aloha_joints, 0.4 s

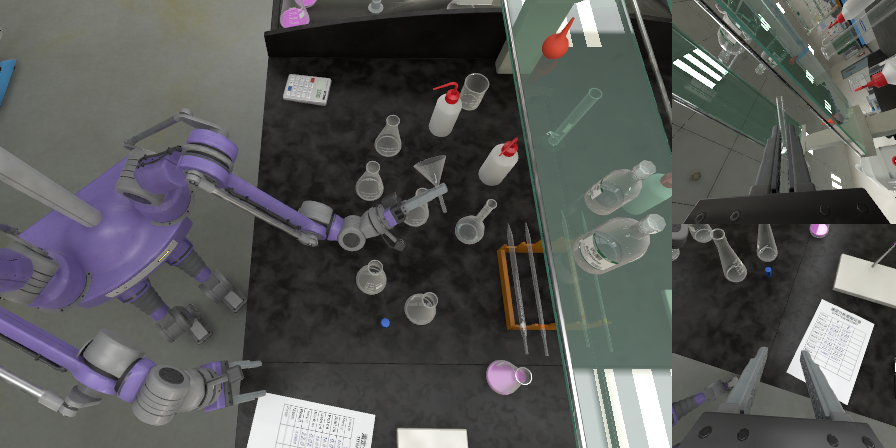R joints -17 12 97 20 61 132, 513 69 216, 26 42 -87, 85 -53 0, 48. L joints 31 39 135 43 -48 12, 506 640 287, 39 78 49, -29 61 -74, 7. Torso joints 281. Camera 640 179 1158, -26 25 -93, 70 72 0
[0.537, 0.683, 2.351, 0.758, -0.834, 0.203, 0.08, -0.299, 0.216, 1.691, 0.343, 1.058, 2.307, 0.60, 0.281]

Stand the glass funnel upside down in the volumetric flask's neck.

[0.609, 0.680, 2.242, 0.588, -0.614, -0.139, 0.00, -0.299, 0.216, 1.691, 0.343, 1.058, 2.308, 0.60, 0.281]
